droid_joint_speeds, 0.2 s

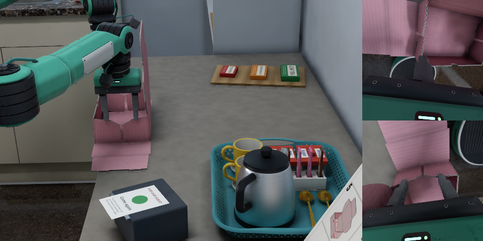R joints 91 27 -89 95 -87 85 -23, 593 -56 879, 0 11 -99, -100 -2 0, 64. L joints 110 46 -109 114 103 -66 64, 540 157 906, 8 -24 -97, -1 -97 24, 0. Torso joints 512. Base. Camera 773 -1410 1460, -2 91 -41, 100 1 -3

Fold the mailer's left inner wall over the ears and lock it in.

[0.00, 0.00, 0.00, 0.00, 0.00, 0.00, 0.00, 0.41, 0.09, 0.85, -0.03, 0.77, -0.60, 0.27, 0.05, 1.00, 0.000, 0.000, 0.000, 0.00]
